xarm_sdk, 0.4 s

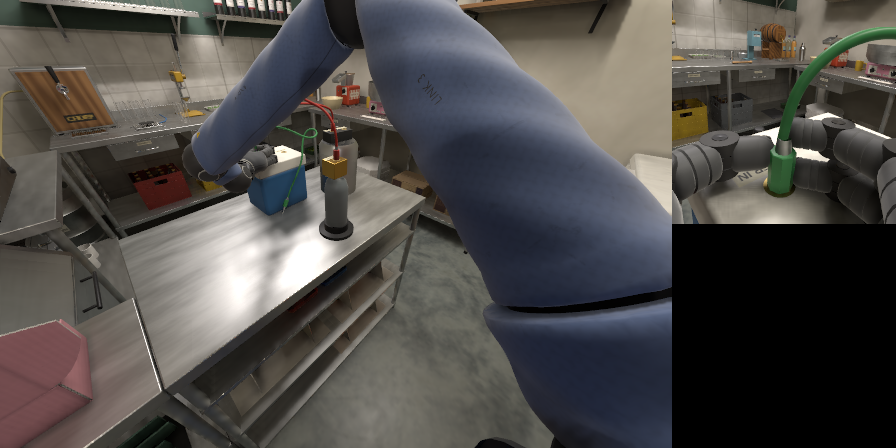R 988 99 1063, 99 -13 -7, -13 -99 2, 6, tips 0 -18 158, 15 8 160, -15 15 159. Base. Camera 140 -18 1342, 78 -16 -60, -20 -98 0
arm.set_servo_cartesian([987.6, 99.1, 1063.2, 166.1, -85.7, 6.6])
arm.set_gripper_position(34)
arm.move_thumb(0.0, -17.6, 157.7)
arm.move_index(15.2, 7.5, 160.1)
arm.move_middle(-15.2, 14.6, 158.7)
base.move(0.0, 0.0, 0.0)

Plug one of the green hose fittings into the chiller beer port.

arm.set_servo_cartesian([986.1, 99.1, 1066.9, 166.2, -86.0, 6.6])
arm.set_gripper_position(0)
arm.move_thumb(0.0, 0.6, 146.4)
arm.move_index(15.2, -7.8, 149.8)
arm.move_middle(-15.2, 0.0, 151.7)
